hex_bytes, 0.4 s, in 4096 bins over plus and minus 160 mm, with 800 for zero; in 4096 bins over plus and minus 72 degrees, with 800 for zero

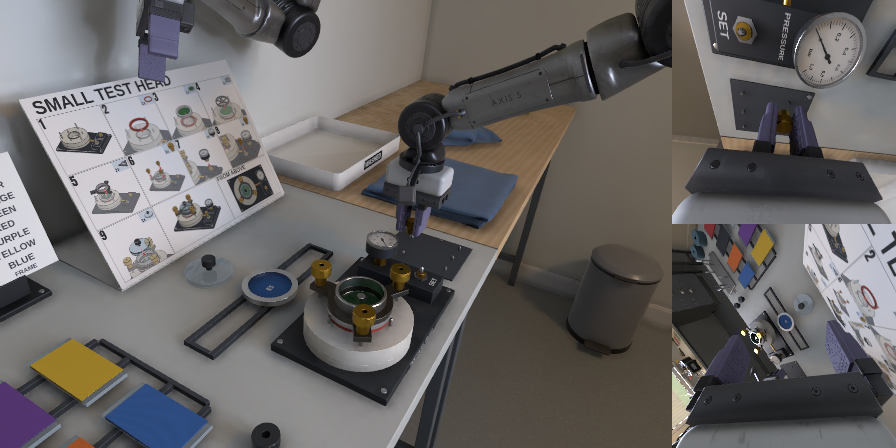R -253 149 732, 4 84 -54, -45 50 74, 94. L 148 380 701, 0 100 0, -87 0 50, 18. Base. Camera 464, 3 49 87, 100 -6 0

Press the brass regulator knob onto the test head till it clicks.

800800800800800800000AF95EA738800800800FFB800800800
